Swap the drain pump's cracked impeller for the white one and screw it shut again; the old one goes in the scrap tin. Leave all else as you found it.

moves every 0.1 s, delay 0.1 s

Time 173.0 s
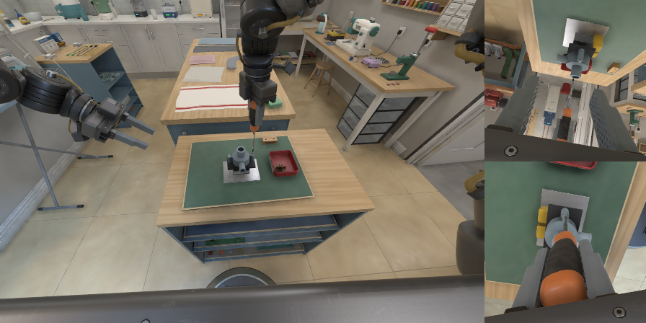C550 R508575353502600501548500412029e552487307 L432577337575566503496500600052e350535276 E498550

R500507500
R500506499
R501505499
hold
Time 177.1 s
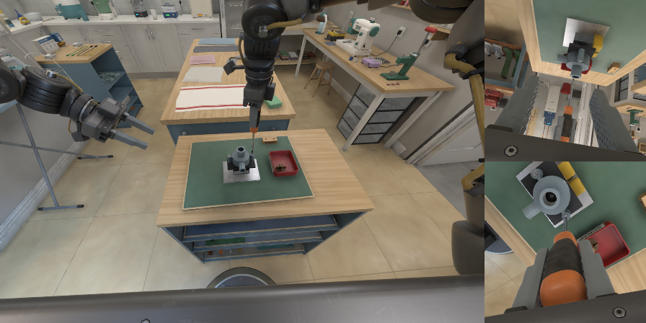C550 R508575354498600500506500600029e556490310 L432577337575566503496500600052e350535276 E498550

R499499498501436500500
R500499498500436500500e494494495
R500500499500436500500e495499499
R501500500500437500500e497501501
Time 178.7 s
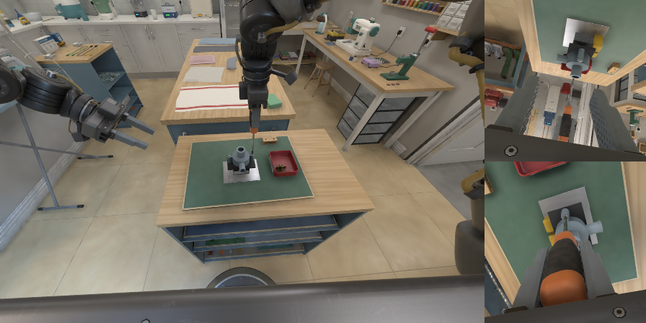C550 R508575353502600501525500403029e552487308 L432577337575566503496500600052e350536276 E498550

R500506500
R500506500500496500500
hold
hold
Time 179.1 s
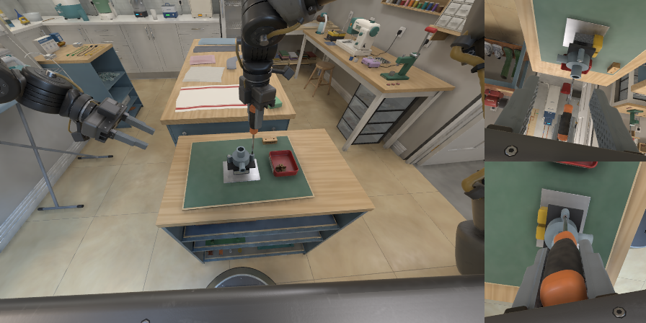C550 R508576354502600501548500413029e552487308 L432577337575566503496500600052e350536276 E498550

hold
R500504500499525500500
R500504500499549500500
R499504500499563500500
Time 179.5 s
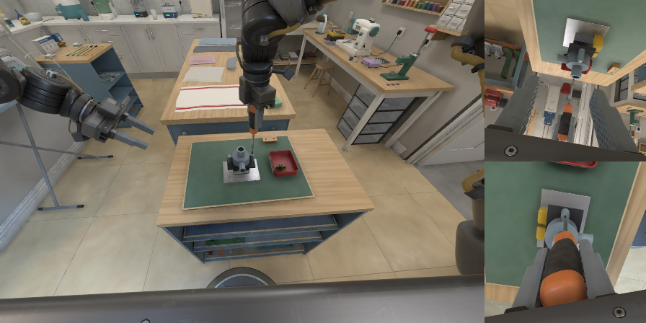C550 R508576354502600501531500405029e552489309 L432577337575566503496500600052e350536276 E498550

R499504500500565500500
R499504500500565500500
R500504500500565501500
R500504501500565501500
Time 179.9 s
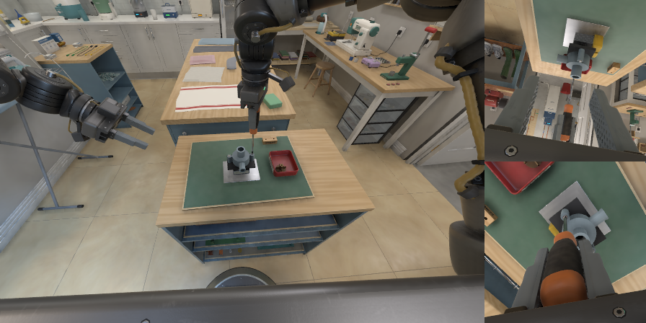C550 R508576354503600499448501414029e554494313 L432577337575566503496500600052e350535276 E498550

R500504501500565501500e508510508
R500504501500565501500e506506505
R500504501500565500500e506504503
R500504501500565500500e505503502
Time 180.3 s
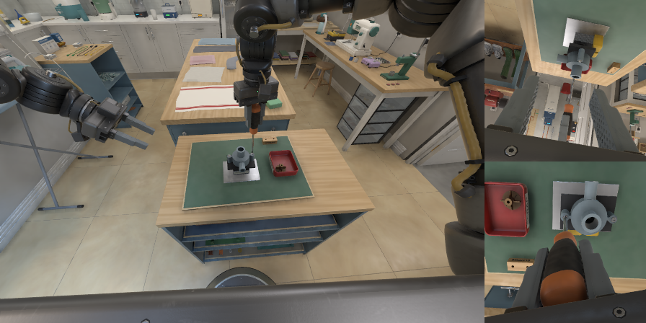C550 R508577354500600498401500483029e556496315 L432577337575566503496500600052e350536276 E498550

R500504501500565500500e506503502
R501504501500565500500e506503502
R501504501500565500500e505503502
R501504501500566500500e505504503
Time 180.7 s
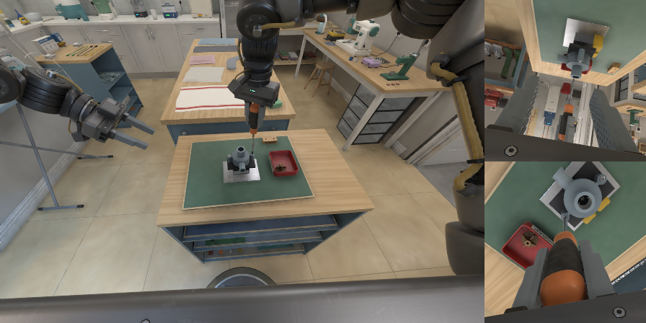C550 R508576354498600499423500564029e558497316 L432577337575566503496500600052e350536276 E498550

R501504501500566500500e504502502
R501504501500566500500e504502502
R501504501500565500500e502501501
R501504500499565500500e500500500
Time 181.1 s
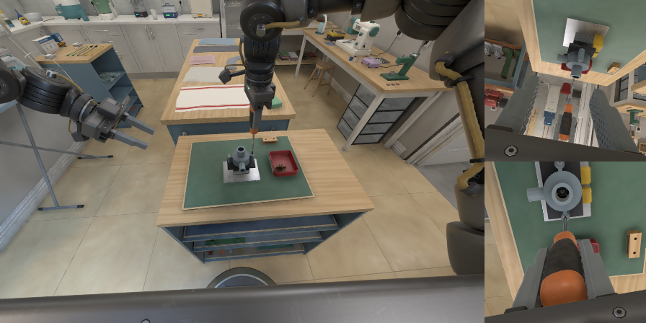C550 R508577354498600501500499600029e559497316 L432577337575566503496500600052e350536277 E498550

R501504500499564500500e500501501
R501504500499565500500e498500500
R501504501499561500500e498503502
R500504501500541500500
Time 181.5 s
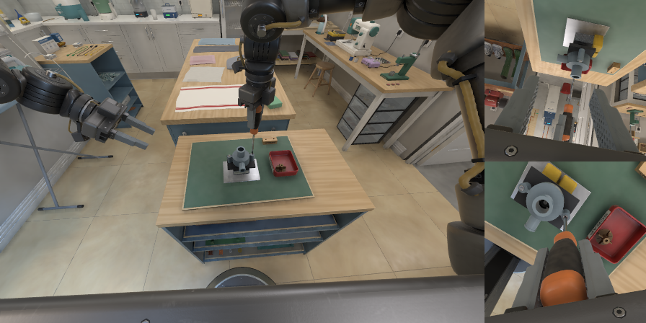C550 R508577354498600502576500565029e559496316 L432577337575566503496500600052e350536276 E498550

R500504500500518499500
R500504500500505500500
hold
hold
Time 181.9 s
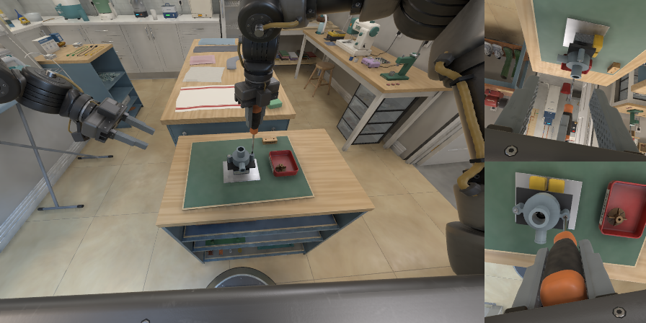C550 R508577354499600502590500544029e559497316 L432577337575566503496500600052e350535276 E498550

hold
R500499501
R500496501500496500500
R500495500500476500500
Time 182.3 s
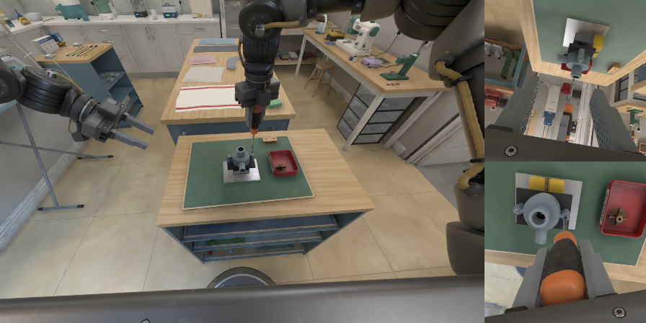C550 R508576354499600502589500545029e559497315 L432577337575566503496500600052e350535276 E498550

R500497500500454500500
R500499499500440500500e496488492
R499499499500437500500
R499499499500436500500
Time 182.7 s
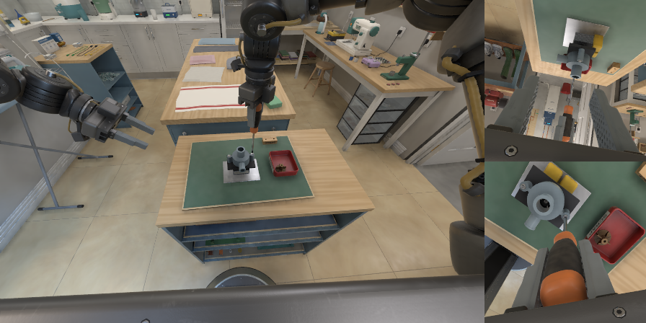C550 R508576354498600501538500593029e557493313 L432577337575566503496500600052e350536276 E498550

R500500499500436500500
R500500500501436500500e492488489
R500499499501437500500
R500499499500436500500e492493493
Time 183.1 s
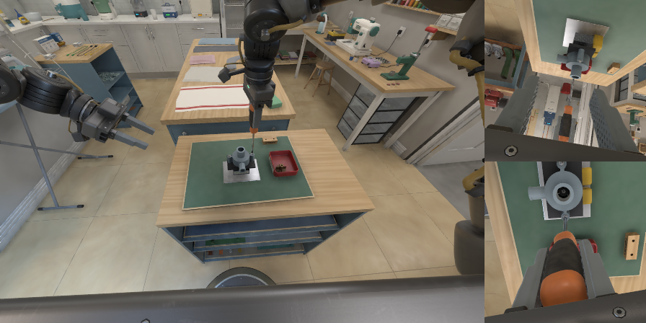C550 R507575354498600499454500589029e554488309 L432577337575566503496500600052e350535276 E498550

R500499499500437500500e496499499
R501500499500436500500e497501501
R501500500500436500500e497500499
R501500499500436500500e496500499
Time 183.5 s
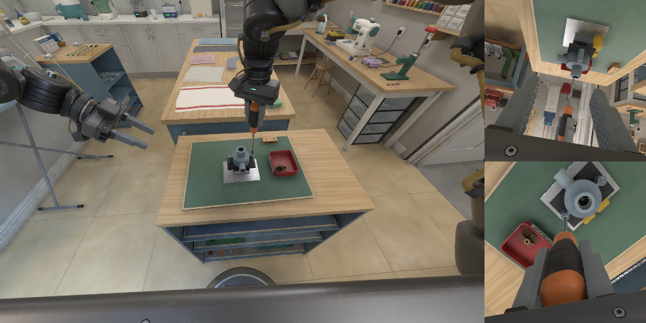C550 R508575353500600498403500523029e553488308 L432577337575566503496500600052e350535276 E498550

R500499499500436500500e497500499
R500499499500436500500e498499500
R501500500500437500500e498500500
R501500500500437500500e498499499
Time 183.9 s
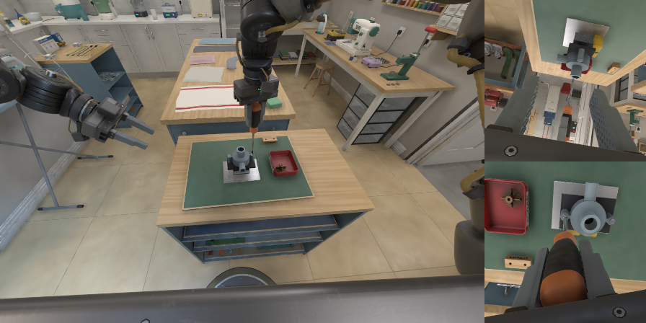C550 R508575353501600498420500441029e552488308 L432577337575566503496500600052e350536276 E498550

R501500500500436500500e499499498
R501499500500436500500e500499499
R501500500500436500500e501499500
R501500500500436500500e501498499
